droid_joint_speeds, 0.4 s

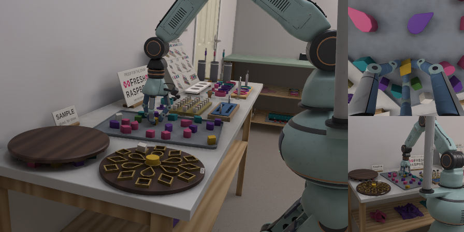R joints -11 40 96 -2 37 -33, 501 102 25, -1 0 -100, 70 71 0, 24, tips 0 -20 147, 17 10 146, -17 10 146. Torso joints 280. Base. Camera -58 1112 365, 41 -87 -27, -89 -44 5

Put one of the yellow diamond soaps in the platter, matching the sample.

[0.00, -0.07, 0.01, 0.00, 0.06, 0.02, 0.94, 0.000, 0.000, 0.000, 0.000, 0.000, 0.000, 0.000, 0.000, 0.000, 0.000, 0.000, 0.000, 0.000]
